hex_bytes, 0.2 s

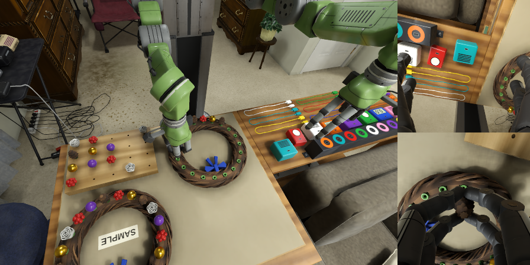R -40 512 300, 0 100 0, -55 0 83, 0, tips 19 -6 146, 18 8 146, -18 7 146, -18 -7 146. L 406 370 325, 0 100 0, -88 0 -48, 126, tips 18 74 147, 18 -74 147, -18 -74 147, -18 74 147. Base. Camera 627, 5 81 59, 100 -6 0

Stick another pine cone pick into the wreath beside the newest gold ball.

7F97FF89F7FA7FE7B9FFF800800800800800800800800800800800800800800800800800800000800800800800800800800800800800800800800800800
